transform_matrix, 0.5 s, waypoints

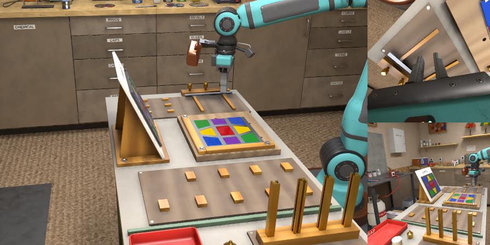R 419 -240 55, 0 1 -100, 65 76 1, 22. Camera 1216 969 571, -43 -80 -41, -89 46 1
matrix: -0.760 0.650 0.002 0.419 0.650 0.760 0.009 -0.240 0.005 0.008 -1.000 0.055; gripper: 0.022

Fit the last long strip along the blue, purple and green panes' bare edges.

matrix: -0.963 0.268 -0.003 0.401 0.268 0.963 -0.001 -0.327 0.002 -0.001 -1.000 0.032
